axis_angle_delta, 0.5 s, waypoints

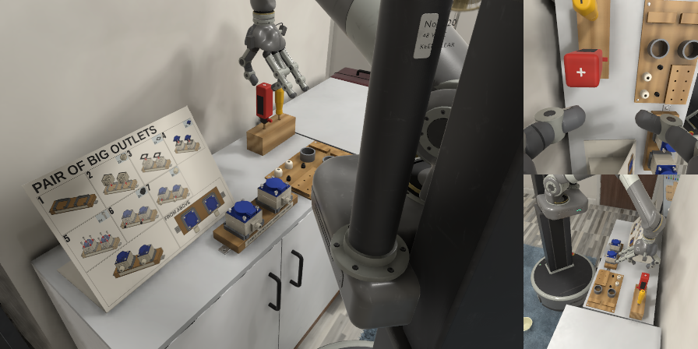R 715 223 251, -1 -1 -100, -72 -69 1, 55, tips 0 -41 164, 30 125 157, 0 38 166, -30 125 157. Base. Camera -335 336 674, 81 -8 -58, -10 -99 -1

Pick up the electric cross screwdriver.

position: 5.8 -0.7 0.0; rotation: 0.25 -0.26 0.93 1.6; gripper: 5.6; thumb: 0.0 0.0 0.0; index: 0.0 0.0 0.0; middle: 0.0 0.0 0.0; ring: 0.0 0.0 0.0
base: 0.0 0.0 0.0
